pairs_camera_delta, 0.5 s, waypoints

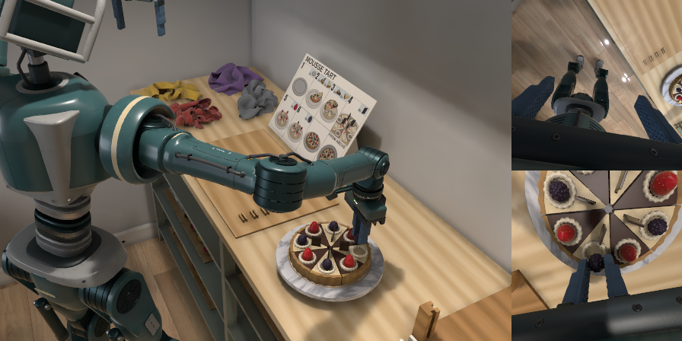R 250 155 1188, 0 83 56, -31 -54 79, 21. L -287 -359 1239, 0 82 57, 91 23 -34, 110. Base. Camera 928, 0 -82 -57

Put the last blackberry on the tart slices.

R: position x=+2 y=+11 z=+5 rotation rx=-0.1 ry=+0.1 rz=-0.2 grip=-1 | L: position x=+0 y=+0 z=+0 | base forward=+0 left=+0 turn_left=+0.0
